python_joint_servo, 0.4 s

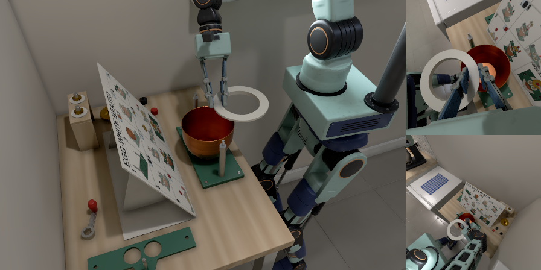R joints 80 27 60 130 17 48 61, 357 2 184, 5 60 -80, 100 -9 0, 25. Torso joints 422. Base. Camera 574 720 758, -17 -70 -69, -97 24 0
arm.servo_j([1.403, 0.467, 1.046, 2.271, 0.297, 0.846, 1.070])
arm.gripper.move(0.025)
torso.move(0.422)
base.move(0.000, 0.000, 0.000)

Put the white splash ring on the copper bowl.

arm.servo_j([1.445, 0.436, 1.062, 2.357, 0.528, 0.559, 1.224])
arm.gripper.move(0.000)
